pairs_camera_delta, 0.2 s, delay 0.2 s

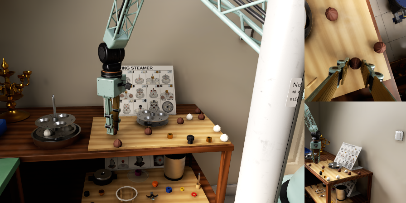R -179 118 1141, -3 94 33, -34 30 -89, 36. Camera 546, 3 -95 -32

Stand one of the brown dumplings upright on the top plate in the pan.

position x=+1 y=-30 z=-10 rotation rx=-0.2 ry=+0.0 rz=-0.1 grip=-6
